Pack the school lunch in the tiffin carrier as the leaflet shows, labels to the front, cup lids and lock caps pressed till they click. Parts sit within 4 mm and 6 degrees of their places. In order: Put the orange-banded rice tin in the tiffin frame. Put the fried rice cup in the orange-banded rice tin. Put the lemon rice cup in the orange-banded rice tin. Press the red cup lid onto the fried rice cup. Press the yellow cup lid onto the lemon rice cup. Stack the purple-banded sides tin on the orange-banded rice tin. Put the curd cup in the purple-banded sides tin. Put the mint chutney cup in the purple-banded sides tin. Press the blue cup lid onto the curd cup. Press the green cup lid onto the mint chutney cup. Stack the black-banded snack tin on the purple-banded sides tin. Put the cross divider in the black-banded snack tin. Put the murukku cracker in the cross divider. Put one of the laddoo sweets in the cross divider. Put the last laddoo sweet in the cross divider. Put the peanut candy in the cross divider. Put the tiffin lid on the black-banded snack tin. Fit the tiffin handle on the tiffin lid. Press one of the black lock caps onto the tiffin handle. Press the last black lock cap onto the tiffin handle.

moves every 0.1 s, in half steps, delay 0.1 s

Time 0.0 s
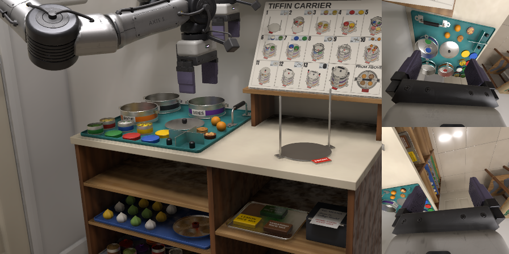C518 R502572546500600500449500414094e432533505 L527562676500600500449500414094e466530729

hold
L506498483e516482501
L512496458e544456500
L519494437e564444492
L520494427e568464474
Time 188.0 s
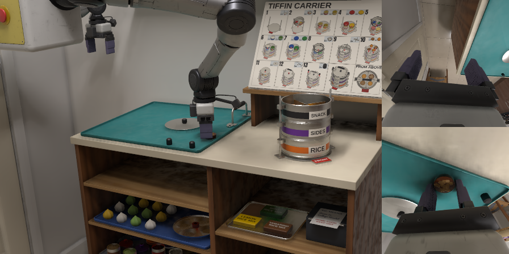C518 R506634645500600500500500400040e528532590 L408580760500600500580500440094e333549731

R500500500500500500497
hold
R500500500500500500497
hold
R500500500500500500497
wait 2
R503472499e506476494
R509444497e511462480
R533432490500492500500e511472449
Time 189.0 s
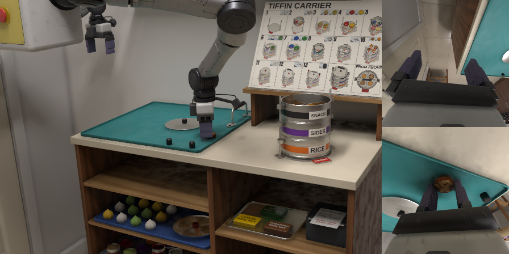C518 R507628645500600500500500400039e529527588 L408580760500600500580500440094e333548731

R554434482500482500500
R572440475500476500500
R584444477500472500500
R586448476500472500500
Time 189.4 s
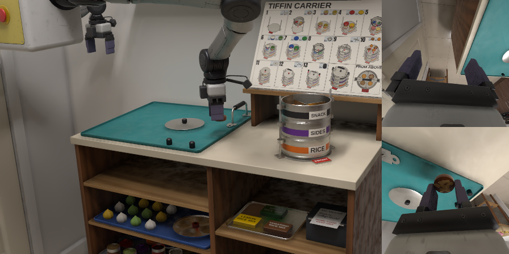C518 R521614640500600500517500401039e531520575 L408580760500600500580500440094e333548731

R584448476500474500500
R585450474498474499500
R585450474498472499500e498476468
R584450471500470500500e499474472
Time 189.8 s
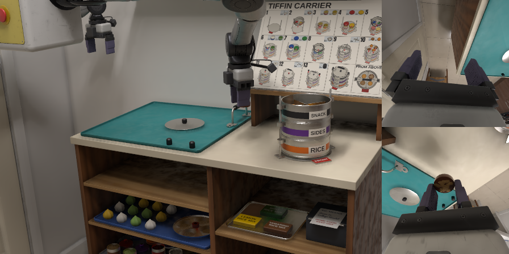C518 R538604635500600500534500406039e531514565 L408580760500600500580500440094e333548730

R582452469500468500500
R581454466500468500500
R580454462500472500500
R578458457501474498500
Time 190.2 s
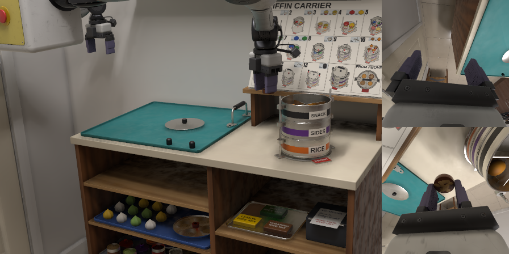C518 R556593628499600500555501417039e530511559 L408580760500600500580500440094e333549731

R575462447499476497500
R569468439498476499500
R561480436500476500500e496492473
R548502446500480500500
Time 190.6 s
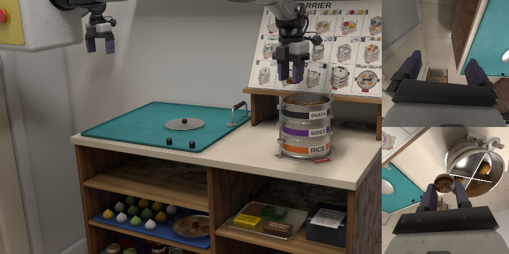C518 R574585614500600500571500430039e529510553 L408580760500600500580500440094e333549731

R531522464500486500500
R515534482498492499500
R506534494
R502524501
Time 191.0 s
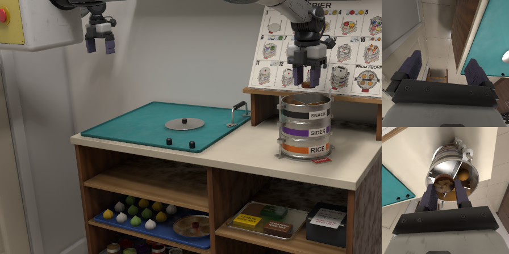C518 R578590609500600500576500435039e529512553 L408580760500600500580500440094e333549731

R500512500
hold
hold
hold
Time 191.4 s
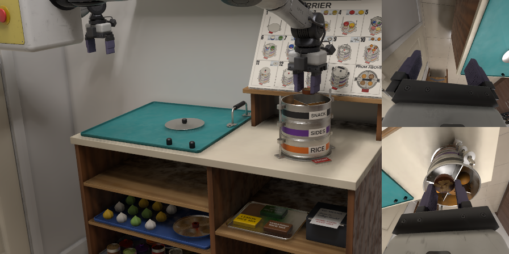C518 R578593609500600500576500435039e529512554 L408580760500600500580500440094e333549731

R500520500
R500538500
R498536499
R500522500
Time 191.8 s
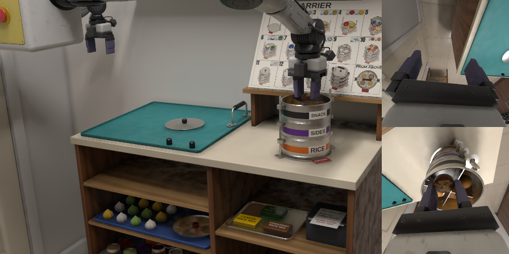C518 R578599609500600500576500435039e529515556 L408580760500600500580500440094e333549731

R500510500
hold
hold
hold
R500500500500500500507
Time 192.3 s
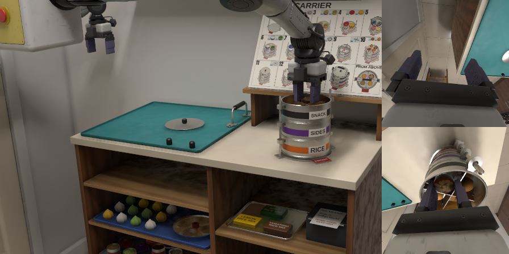C518 R578600609500600500576500435039e529515556 L408580760500600500580500440094e333549731

hold
hold
hold
hold
hold
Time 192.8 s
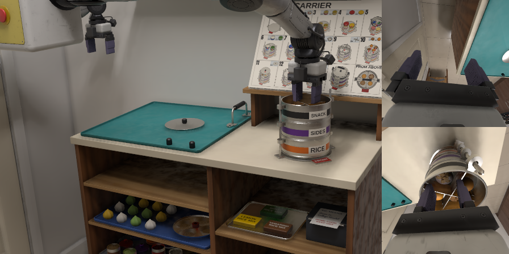C518 R578600609500600500576500435046e529515556 L408580760500600500580500440094e333549731

R500484500
R497456501
R488440511
R473444525
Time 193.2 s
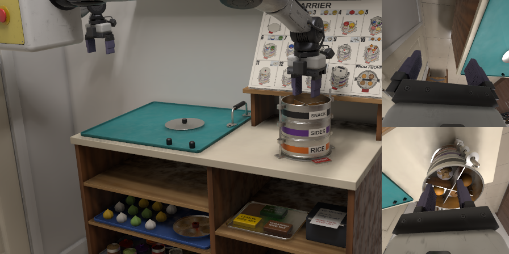C518 R576591611500600500576500435046e529513553 L408580760500600500580500440094e333549731

R452466541500502500500e499482496
R433494556e503488509
R424514563500502500497e507496523
R419520566e507502530
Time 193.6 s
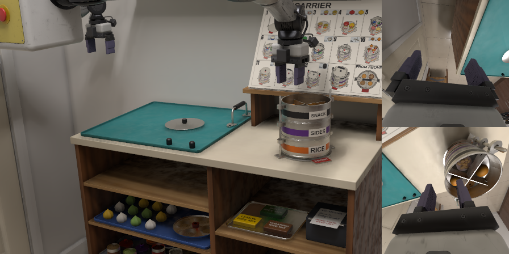C518 R563589621501600500575499434046e529510555 L408580760500600500580500440094e333549731

R419520566502502501500e509500537
R418522567502502501497
R420524568499502502497
R421524566499502502500
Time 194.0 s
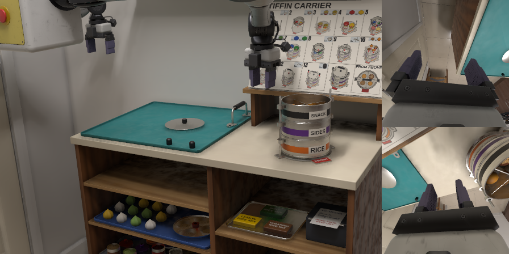C518 R543595638500600500574500433040e531511564 L408580760500600500580500440094e333549731

R419524566500502500497
R420524564500502500500e503508566
R419524566502502501497e500506574
R421524566502502501500
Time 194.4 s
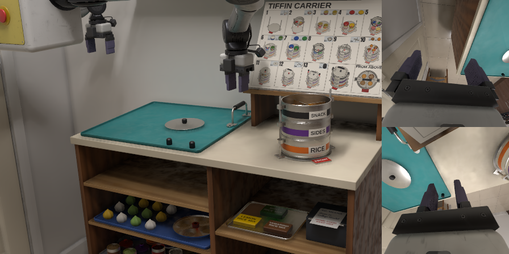C518 R525600652500600500573500431034e531513579 L408580760500600500580500440094e333549731

R421526564500502500500
R421528566500502500500
R421528566
R421530564500502500500e478522583
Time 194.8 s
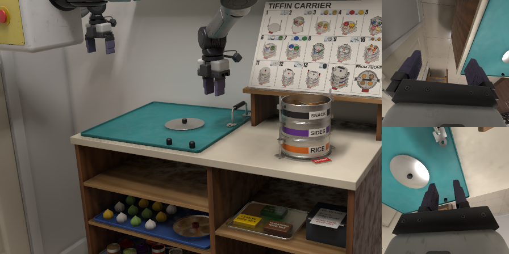C518 R510606665500600500572500430034e529518597 L408580760500600500580500440094e333549731

R421530564e473520588
R421530564502502501500
R428538556
R442550546500502500500
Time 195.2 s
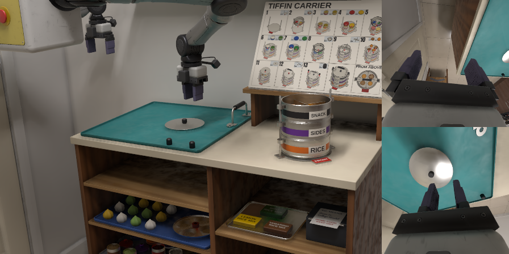C518 R492614679500600500571500429034e522524615 L408580760500600500580500440094e333549731

R463554530
R482548515
R497534503
R503518499e494506504
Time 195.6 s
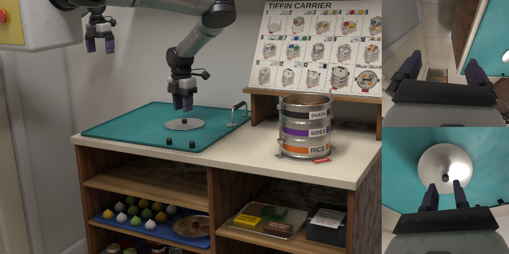C518 R488623683500600500570499429034e517532621 L408580760500600500580500440094e333549731

hold
R500502500
hold
hold
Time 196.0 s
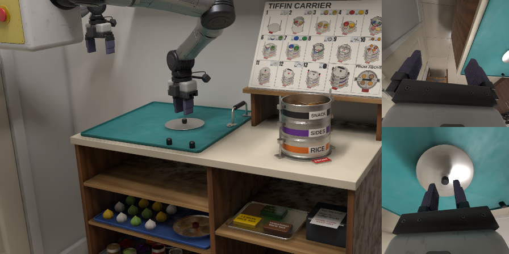C518 R488624682500600500570500429034e517532621 L408580760500600500580500440094e333548731

hold
hold
R500522500
R500542500
R498542499
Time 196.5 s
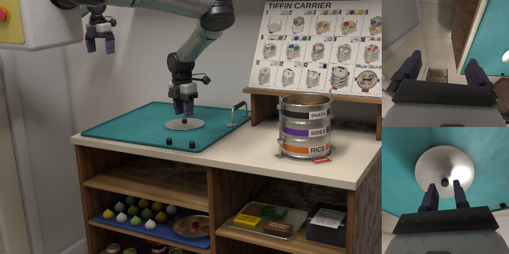C518 R488629682500600500570500429034e515535622 L408580760500600500580500440094e333548731

R500530500
R503516499
R500506500
hold
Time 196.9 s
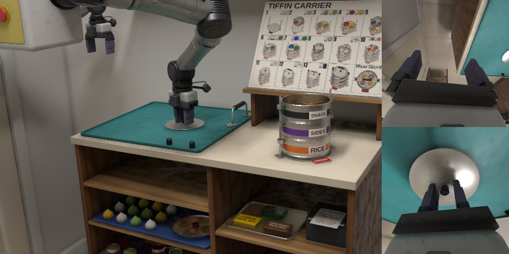C518 R488633682500600500570500429034e514538622 L408580760500600500580500440094e333548731

R500500500500500500466
hold
hold
hold
hold
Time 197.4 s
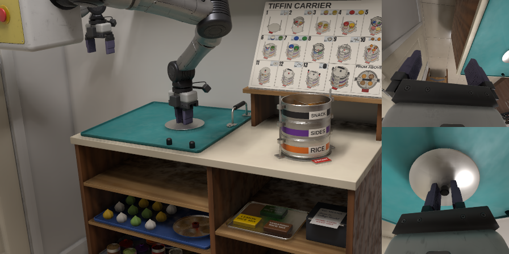C518 R488633682500600500570500429017e514538622 L408580760500600500580500440094e333548731

hold
hold
hold
R503470499
R509442492e524456485
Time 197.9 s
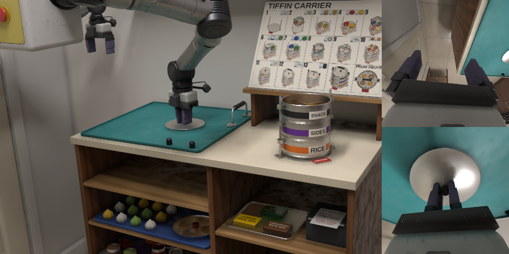C518 R488629682500600500570500429017e515537622 L408580760500600500580500440094e333548731

R528434473500492500500e535446465
R544440451499486502500e542448444
R556448434499482502500
R562456428500480500500
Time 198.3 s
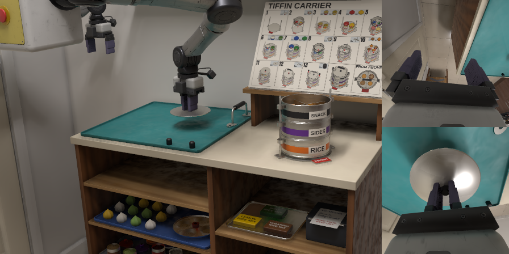C518 R497618673500600500576500436017e524525610 L408580760500600500580500440094e333549731

R564458429500480500500
R564458429498480499500
R566460429498480499500e521460418
R567460432500482500500
